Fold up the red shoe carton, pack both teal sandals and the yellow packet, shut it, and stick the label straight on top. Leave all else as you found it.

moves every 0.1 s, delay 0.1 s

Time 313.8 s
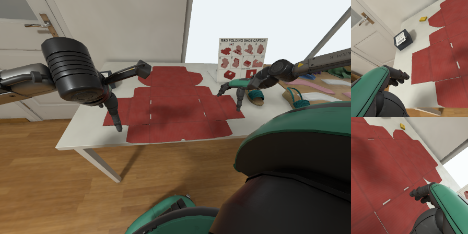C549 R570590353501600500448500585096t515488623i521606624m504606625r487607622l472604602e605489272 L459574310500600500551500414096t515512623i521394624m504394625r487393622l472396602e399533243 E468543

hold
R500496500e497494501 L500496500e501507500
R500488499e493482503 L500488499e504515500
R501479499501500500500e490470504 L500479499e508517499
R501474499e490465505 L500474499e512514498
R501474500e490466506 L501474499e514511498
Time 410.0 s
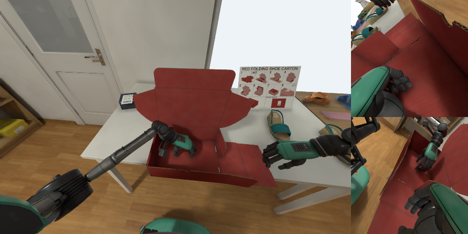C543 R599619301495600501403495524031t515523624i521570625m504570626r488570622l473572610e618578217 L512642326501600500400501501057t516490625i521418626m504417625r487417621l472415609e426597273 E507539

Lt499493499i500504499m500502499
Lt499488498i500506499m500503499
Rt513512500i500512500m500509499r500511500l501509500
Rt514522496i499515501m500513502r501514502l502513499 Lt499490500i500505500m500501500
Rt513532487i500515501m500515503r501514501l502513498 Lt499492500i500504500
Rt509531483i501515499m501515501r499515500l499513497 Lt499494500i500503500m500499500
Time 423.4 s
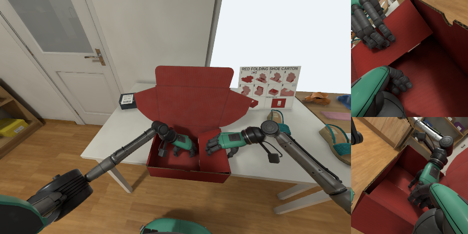C543 R549625316482598502402482510074t515503625i521591625m504592625r488591622l472593608e608587239 L512642326502600500400502501057t516491624i521419625m504418625r487417621l472415609e426597273 E507539

R498506502499500496500t500504500i500499501m500500501r500495500l500496501
R496511502499500492500t500504500i500499500l500495501
R494514502498500490500t500504500i500499500r500495500l500494500
R495514503498499490500t500504500i500501500r500501500l500495500
R498512502499499491500t500504500i500501500l500495500
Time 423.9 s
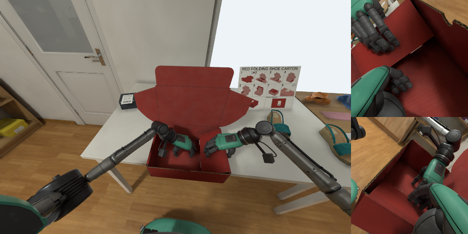C543 R548629316492600500401492510069t515507625i521591625m504592626r488586622l473585609e607587242 L512643326502600501400502501057t516491624i521419625m504418625r487417621l472415609e426597273 E507539

R501511502500500493500t500506500i500495500m500499499r500499500l500504500
R502510501499500495500i500493500r500498500
R502510501499500495500t500506500m500497500l500503500
R502508501499500496500t500506500i500495500m500497500r500498500l500498500
R502507501499500497500i500495500r500499500
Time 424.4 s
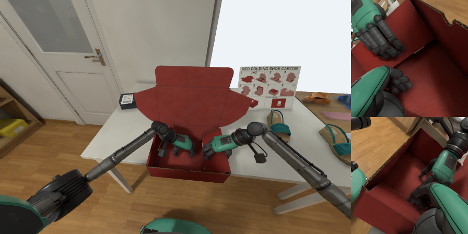C543 R549633316503600500401503510062t515511624i521587625m504590625r488586622l472588609e606587243 L512643326502600501400502501057t516491624i521419625m504418625r487417621l472415609e426597273 E507539

R503507501499500497500
R503507501r500499500
R503508501500500498500m500499500
R503509501499500498500
R503508501499500498500
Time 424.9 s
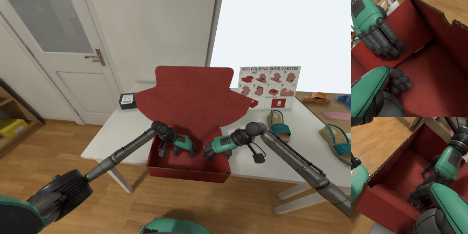C543 R550634317507600500401507510057t515515624i521586625m504588625r488585622l472586609e606587244 L512643326502600501400502501057t516491624i521419625m504418625r487417621l472415609e426597273 E507539

R502507501
R502507501500500499500
R502507501r500499500
hold
R501506501499500499500
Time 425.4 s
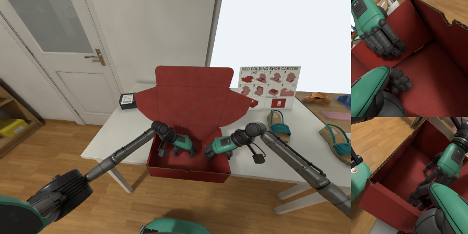C543 R552635316509600499401509510056t515515624i521585625m504588625r488584622l472586609e606587244 L512643326502600501400502501057t516491624i521419625m504418625r487417621l472415609e426597273 E507539

R502506501
hold
hold
hold
R500503501500500497500
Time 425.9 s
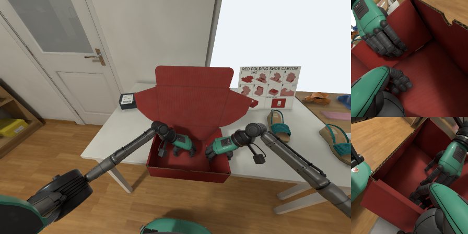C543 R552636316510600499401510510056t515515624i521585625m504588625r488584622l472586609e606587244 L512643326502600501400502501057t516491624i521419625m504418625r487417621l472415609e426597273 E507539

R500502501499500495500
R500502501499500495500
R499501501499500495500
R499501501499500492500
R499500501499500489500
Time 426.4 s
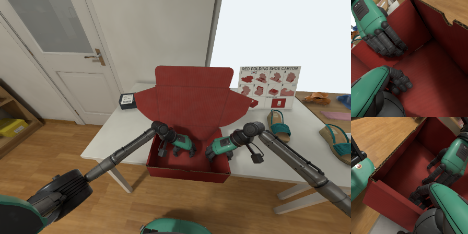C543 R553636316518598498402518510057t515515624i521585625m504588625r488584622l472586609e606586245 L512643326502600501400502501057t516491624i521419625m504418625r487417621l472415609e426597273 E507539

R499499501499500488500
R498499502499500488500
R499500501499500489500
R500501501499500491500t501502500
R501502501499500492500
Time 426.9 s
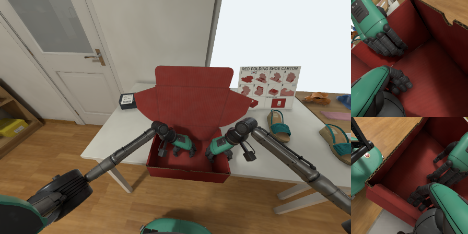C543 R554635316535594497407535509057t515514624i521585625m504588625r488584622l472586609e605585249 L512643326502600501400502501057t516491624i521419625m504418625r487417621l472415609e426597273 E507539

R501502501499500492500
R502502501499500492500
R504502501498500492500t500502500
R505503501498500492500
R506503501499500493500i500494501
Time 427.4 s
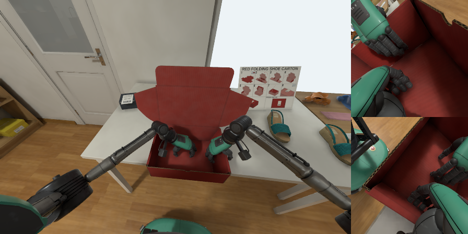C543 R555634316544590496411544509060t516514624i521588625m504590625r488586621l472586609e603585252 L512643326502600501400502501057t516490624i521418625m504418625r487417621l472415609e426597273 E507539

R507504500499500493500
R509504500498500492500
R510505500498501492500r500499500
R511505500498501492500
R512506500498501492500
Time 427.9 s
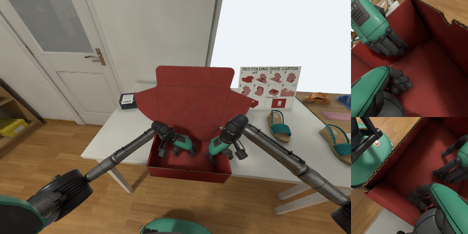C543 R556633316551586496414551508062t516515624i521591625m504592625r488588621l472586609e603585254 L512643326502600501400502501057t516490624i521418625m504417625r487417621l472415609e427597273 E507539

R513506500498501492500i500492500r500499500 Li500501500
R513507500499501493500t500502500i500492500 Lt499498501
hold
hold
hold
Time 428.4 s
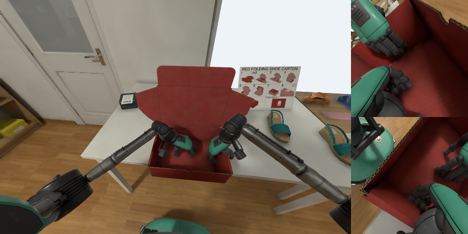C543 R557633316554584496416554508063t515515624i521592625m504593625r488589621l472586609e603584255 L512643326502600501400502501054t516486624i521418625m504417625r487417621l472415609e427597273 E507539

R508507500499500502500
R507507500499500508500 Lt499502501
R505507500500501512500
R503506501500501514500m501497500
R501504501500500515500r500498500
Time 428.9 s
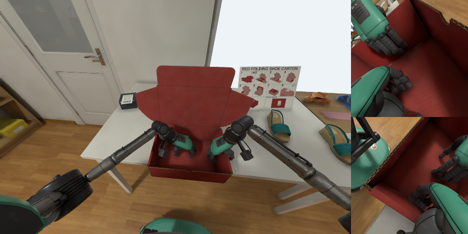C543 R557635316539592496408539509057t516516624i521588625m504590625r488588621l472586609e605585250 L512642326502600501400502501054t517487624i521419625m504418625r487417621l472415609e426597273 E507539

R499503501501500514500i500496501
R499502501501500509500t500505499i500494500m500496500l500496500
R500501501500500504500i500495500r500499500
Ri500495500m500496500
Rt499503500i500494500m500497500r500499500l500498500
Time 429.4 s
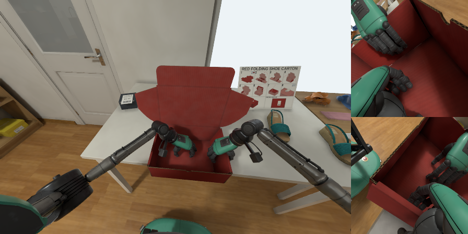C543 R556635315526597497404526509049t516521623i521584625m504585625r488586621l472582609e607585246 L512642326502600500400502501053t517487624i521419625m504418625r487417621l472415609e426597273 E507539

Ri500494500m500497500l500498500
R500501502500500502500i500494500m500497500r500499500l500498500
R499502502500500505500t500502500m500497500l500498500
R498502502500500508500t501503500i500495500m500497500r500499500l500498500
R498502502501500509500i500495500l500497500
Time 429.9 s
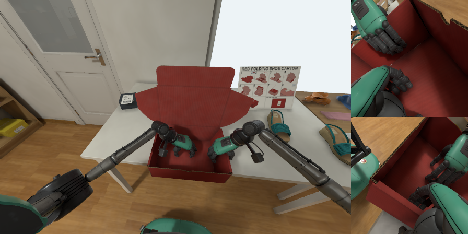C543 R555635316520598498402520509042t515523624i521580626m504581625r488585621l472579609e607585245 L512642326502600501400502501053t517487624i521419625m504418625r487417621l472415609e426597273 E507539

R498503501501500509500t500503500i500495500m500497500
R498503502501500509500i500495500r500499500l500498500
R498503502500500507500t500503500i500495499m500497500l500498500
R499502502500500504500t500503500i500495499l500497500
Rm500498500r500499500
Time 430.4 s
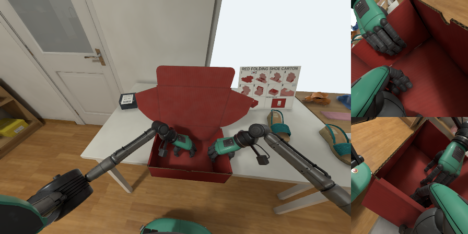C543 R554636316507600499401507509035t515527624i521576625m504577625r488584621l472575609e607586242 L512642326502600501400502501053t517487624i521419625m504418625r487417621l472415609e426597273 E507539

Rt500504499i500495500m500498500l500498500
R500502501500500500500t500506499i500494500m500497500l500498500
Rt500507498r500499500
R499502502500500501500t500508498i500494499m500497499r500498500l500498500
Rt501509498i500493499m500497500
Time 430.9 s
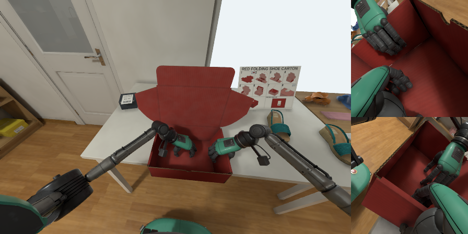C543 R554636316506600499401506509029t515529623i521573625m504574625r488582621l472572609e607586242 L512642326502600501400502501053t517487624i521419625m504418625r487417621l472415609e426597273 E507539

Rt501510498l500498500
Rt501511498i500493499m500498500r500498500
Rt501513496i500493498m500497499l500498500
Rt501515496i499492498m500497499r500498500
Rr500498500
R498501501499500499500t501516495i499492498r500498500
R498500501499500493500t501517495i500491498m500497500r500498500
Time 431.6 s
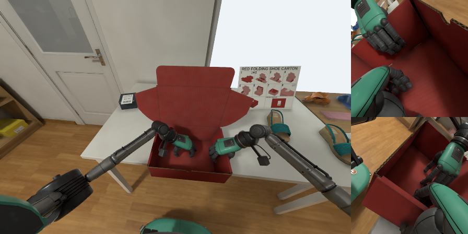C543 R554636316506600499401506510026t515530623i521570625m504571624r488579621l472569609e607586242 L512642326502600501400502501053t517487624i521419625m504418625r487417621l472415609e426597273 E507539

R498499502498500485500t502518494i500490498m500497499r500497500
R499498502498500481500t502519494i500489498m500496499
R499498502498500480500i500486497m500494498r500497500
R499500502498500482500i500483496m500490498r500497500
R500501502498500484500t502514495i499481495m500489497
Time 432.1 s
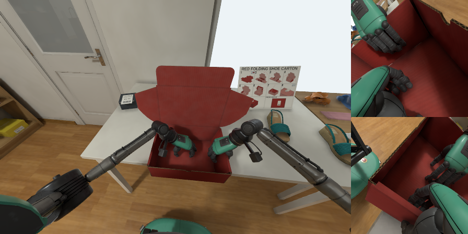C543 R555635316529596497405529509025t515535622i521575626m504575625r488575621l472569609e606585248 L512643326501600501400501501053t516487624i521419625m504418625r487417621l472415609e426597273 E507539

R500502501498501487500t501511497i499482496r500497500
R501502501499501487500t500504500i499485497m500491498
R501502501499500487500t500498502i500489498m500493499
R501502501498500487500t500495502i500492499m500494499r499500500
R501502501498501487500
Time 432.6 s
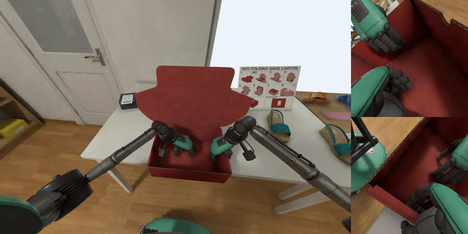C543 R556634316541591496409541508030t515529623i521575626m504575625r488573622l472569609e605584251 L512642326502600501400502501053t516487624i521419625m504418625r487417621l472415609e426597273 E507539

R502502501498501487500t500503500i500492499m500495499r500501500
R504502501499500486500
R504502501499500486500
R504502501498501487500r500501500
R504502501498501488500
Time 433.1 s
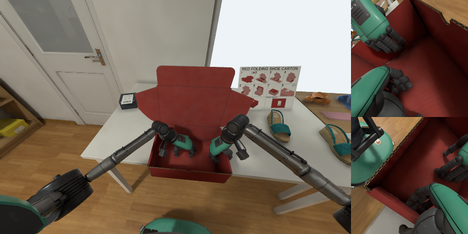C543 R558633315553585495416553508036t515526624i521576626m504578626r488575622l472569609e603584254 L512642326501600501400501501053t517487624i521419625m504418625r487417621l472415609e426597273 E507539

hold
R503503501499500493500
hold
hold
R501503501500501503500
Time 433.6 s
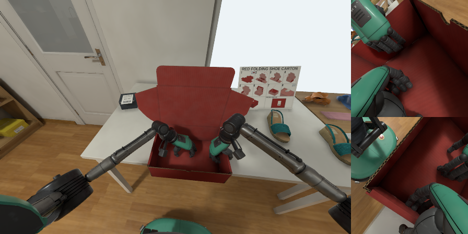C543 R558633315557582495418557507035t515526624i521576626m504577626r488576622l472569609e602584255 L512642326501600501400501501053t517487624i521419625m504418625r487417621l472415609e426597273 E507539

R501504501500501510500
R501504501501500514500t501506499i499492499m500495499r500499500
R500504502501500515500t501505499
R500504502501500517500t501505499i500495499
R500503502501500516500t500502500r500499500l501499500
